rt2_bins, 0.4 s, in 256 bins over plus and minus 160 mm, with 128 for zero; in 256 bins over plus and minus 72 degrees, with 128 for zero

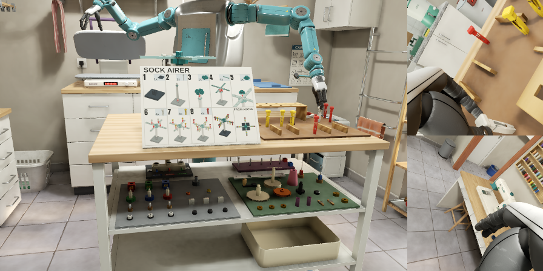R 389 -551 1311, 0 0 -100, 100 0 0, 96, tips 15 -12 123, 21 106 124, 4 106 125. L 102 726 966, -12 17 -98, -83 -56 0, 6, tips 15 -31 124, 16 -61 126, 6 -43 70. Base. Camera 1560 1115 1208, -78 -56 -27, -59 81 2

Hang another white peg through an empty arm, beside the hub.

0 128 128 128 128 128 128 0 128 128 128 128 128 128 128 128 128 128 128 138 128 128 128 255 128 128 128 128 128 128 128 128 126 128 128 128
